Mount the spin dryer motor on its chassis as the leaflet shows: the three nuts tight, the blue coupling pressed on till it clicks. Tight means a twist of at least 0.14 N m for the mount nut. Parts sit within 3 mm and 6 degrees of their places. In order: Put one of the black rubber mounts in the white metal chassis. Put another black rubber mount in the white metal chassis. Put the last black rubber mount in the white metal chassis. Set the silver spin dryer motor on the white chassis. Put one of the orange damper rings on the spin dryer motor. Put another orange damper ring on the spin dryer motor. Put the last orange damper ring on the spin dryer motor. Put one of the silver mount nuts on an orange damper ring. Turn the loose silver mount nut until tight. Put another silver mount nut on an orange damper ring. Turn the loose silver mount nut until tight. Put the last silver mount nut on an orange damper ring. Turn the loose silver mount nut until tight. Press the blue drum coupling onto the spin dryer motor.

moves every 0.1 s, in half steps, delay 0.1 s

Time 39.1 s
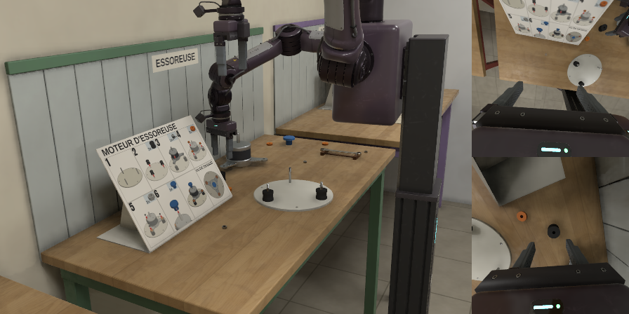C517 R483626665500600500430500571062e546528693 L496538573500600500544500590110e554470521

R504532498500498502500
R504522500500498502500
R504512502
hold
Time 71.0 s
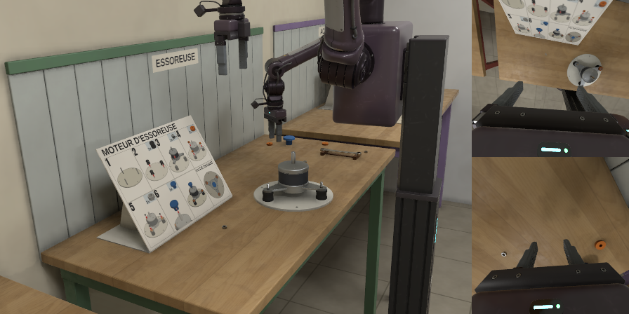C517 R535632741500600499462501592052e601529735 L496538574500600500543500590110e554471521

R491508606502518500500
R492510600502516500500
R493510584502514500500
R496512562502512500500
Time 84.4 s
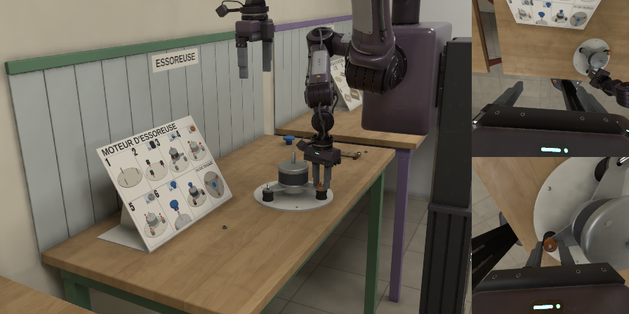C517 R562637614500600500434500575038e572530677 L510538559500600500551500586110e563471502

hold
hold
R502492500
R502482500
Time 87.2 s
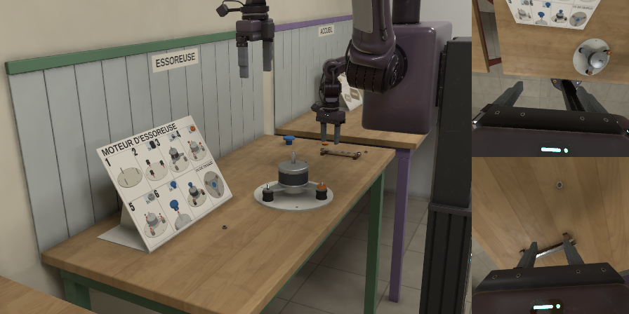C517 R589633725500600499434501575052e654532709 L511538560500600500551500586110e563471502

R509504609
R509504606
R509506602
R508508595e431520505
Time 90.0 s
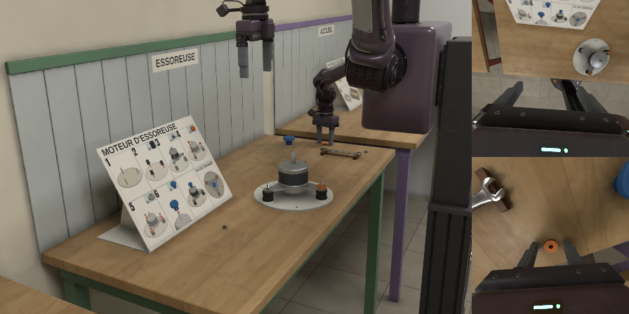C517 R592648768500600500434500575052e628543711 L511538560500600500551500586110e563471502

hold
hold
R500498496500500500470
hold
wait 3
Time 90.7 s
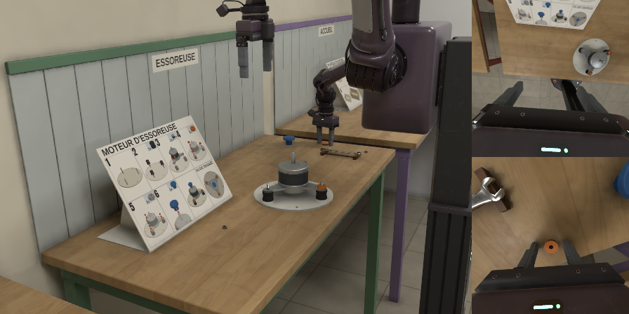C517 R592648768500600500434500575044e628543711 L511538560500600500551500586110e563471502

hold
R500494496
R497488492
R494478485
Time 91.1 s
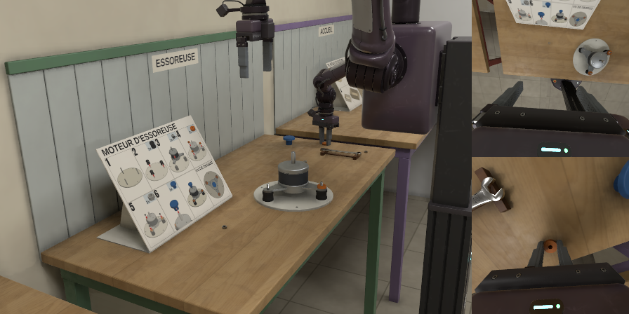C517 R592647768500600500434500575025e628543711 L511538560500600500551500586110e563471502

R487462472
R482446462
R477434455
R473426449
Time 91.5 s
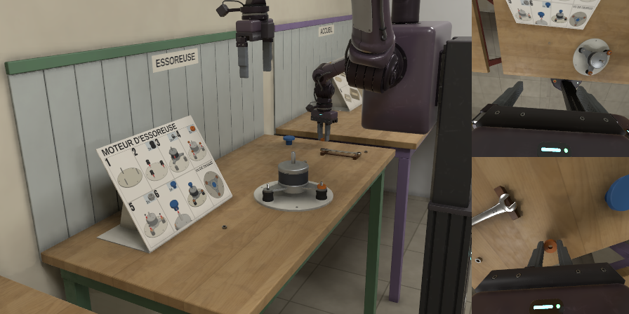C517 R589640763500600500434500575025e634538712 L511538560500600500551500586110e563471502

R471422447
R471424449
R475432453
R478442459e502474498
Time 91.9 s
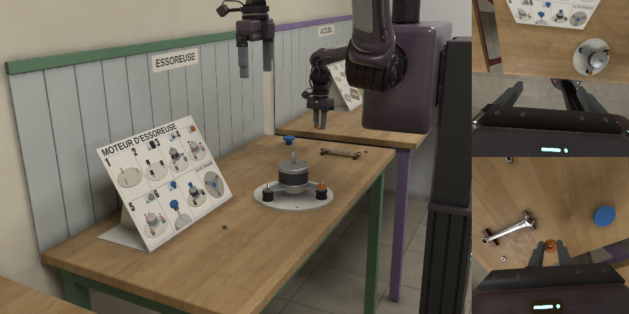C517 R583623752500600500434500575025e641532712 L511538559500600500551500586110e563471502

R485458470
R490472481
hold
R500496496
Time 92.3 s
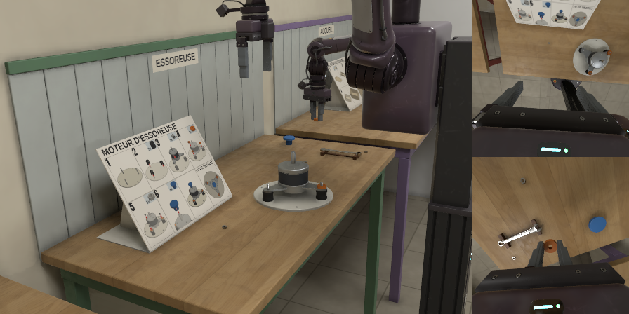C517 R579614746500600500434500575025e642528711 L511538559500600500551500586110e563471502

hold
hold
hold
B497505505
B492514515
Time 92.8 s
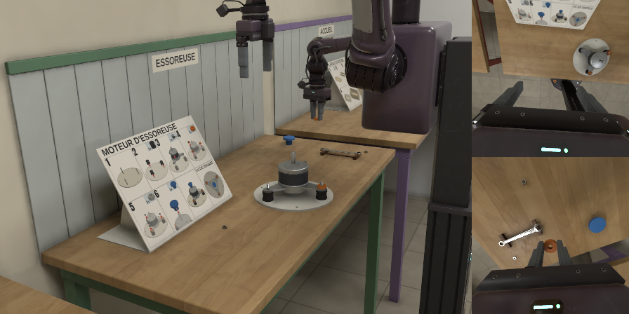C517 R579614746500600500434500575025e642528711 L511538560500600500551500586110e563471502

B486523525
B481532534
R499490488 B476540543
B472546550
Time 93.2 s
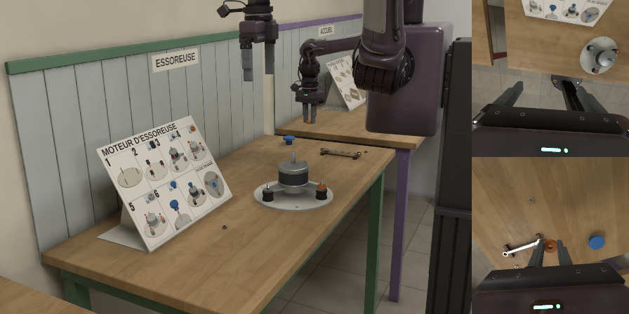C517 R567614732500600499429500570025e633528702 L513538542500600499545501590110e569471487

B468550554
B466553558
B465554560
B466554560
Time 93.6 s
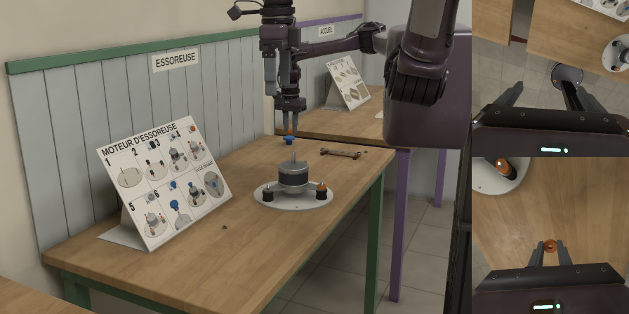C517 R544614694500600500418500557025e614528676 L522538497500600500529500596110e587471453

B466553559
B468550555
B472545550
B476539543
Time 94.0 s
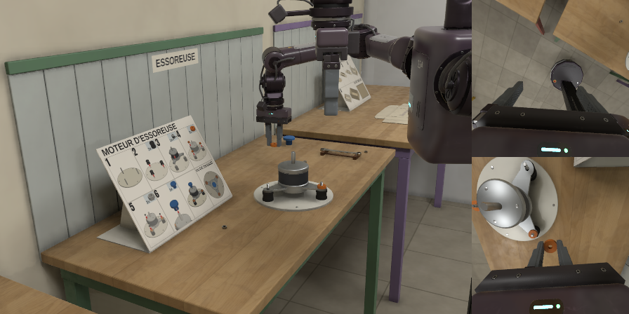C517 R527613650500600500409500542025e598528645 L540538453500600500511500599110e612471422

B481532534
B486524525
B492514516
hold
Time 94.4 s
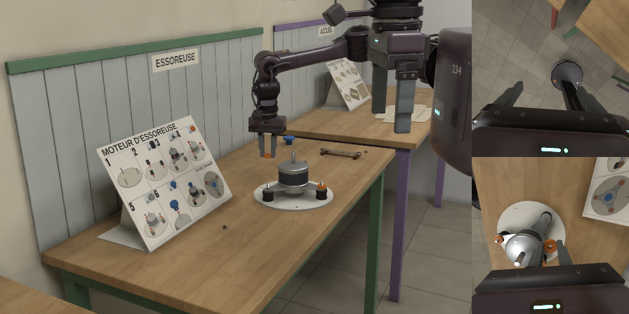C517 R521613622500600500405500531025e591528625 L556538427500600500500500600110e629471404

hold
hold
hold
hold
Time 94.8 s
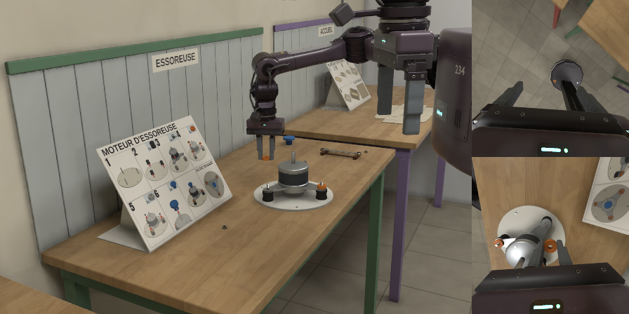C517 R519614621500600500405501530025e591528623 L556538426500600500499500600110e631471403

hold
hold
hold
hold
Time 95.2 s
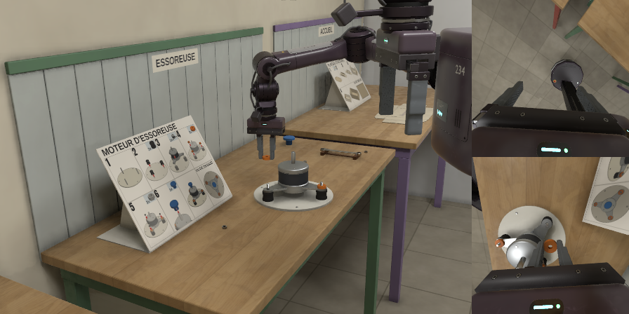C517 R520613620500600500405500530025e591528623 L557538425500600500499500600110e632471403

R502508496
R503516490
R503528486
R502538482500502500500
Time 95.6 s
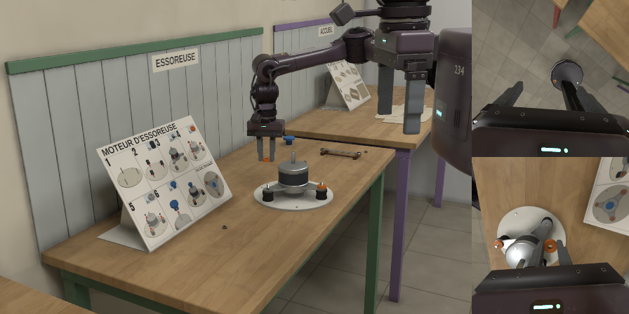C517 R520616620500600500405500530025e591528623 L557538426500600500499500600110e631471403

R502540484
R501536488
R503524492
R502510496
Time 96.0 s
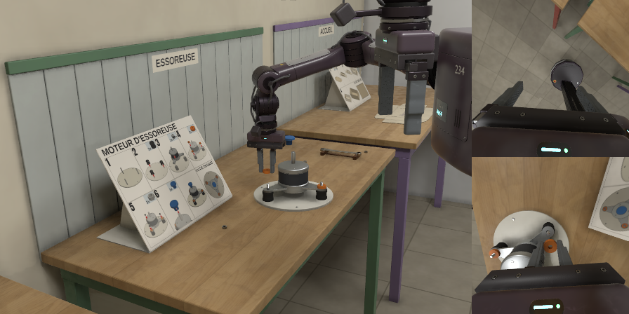C517 R520625617501600500405501531025e589531622 L557538426500600500499500600110e631471403

R502502498
hold
hold
hold
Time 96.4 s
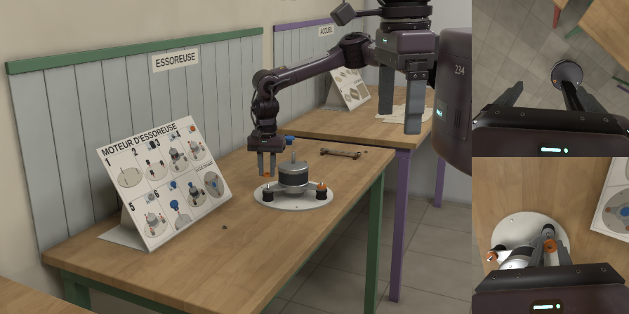C517 R520626616500600500405500531025e589532622 L557538426500600500499500600110e631471403

hold
hold
R502496500
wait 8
R503498494
R503500492
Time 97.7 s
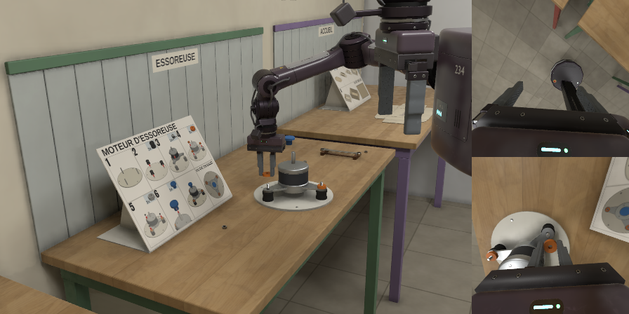C517 R519626617500600500405500531025e589532622 L557538426500600500499500600110e631471403

R503500490
R503498486
R505498488
R505500492
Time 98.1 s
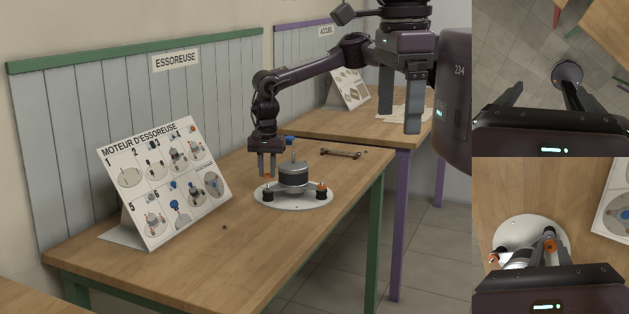C517 R520626614500600500405500531025e589532622 L557538426500600500499500600110e631471403

R503498494
hold
R502498498
hold
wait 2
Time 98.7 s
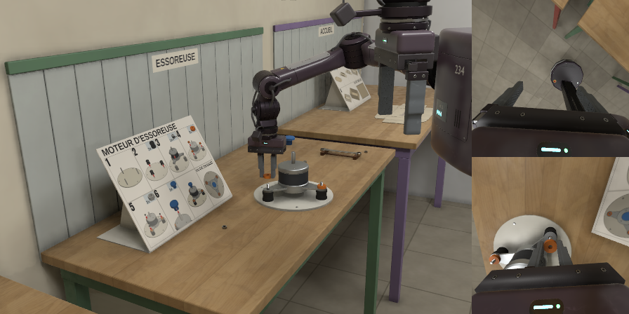C517 R520627614500600500405501531025e589532622 L557538426500600500499500600110e631471403

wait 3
R502500498
R502504498502500502500
R502512498
R502516498
R502518498
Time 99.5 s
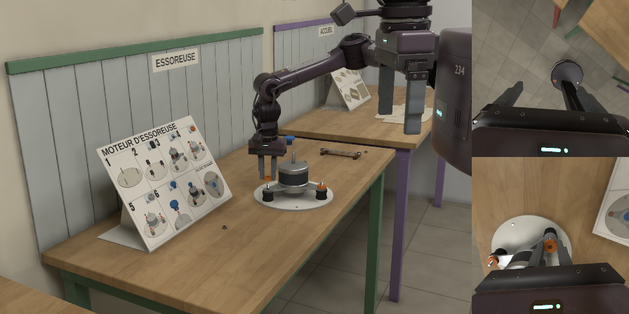C517 R520629614500600500405500531025e589532622 L557538426500600500499500600110e631471403

R502520498
R502522496
R502520498
R502516498
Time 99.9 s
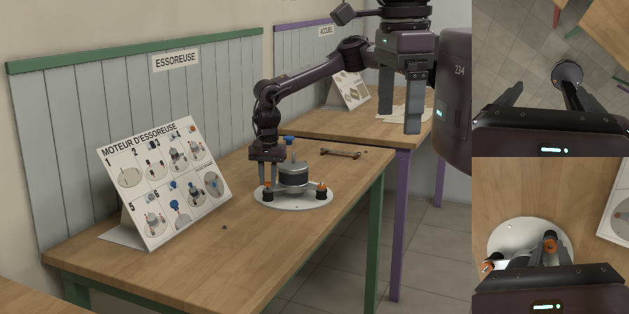C517 R520634614500600500405500531025e588534622 L557538426500600500499500600110e631471403

R502512498
R502508498
R502508498
hold
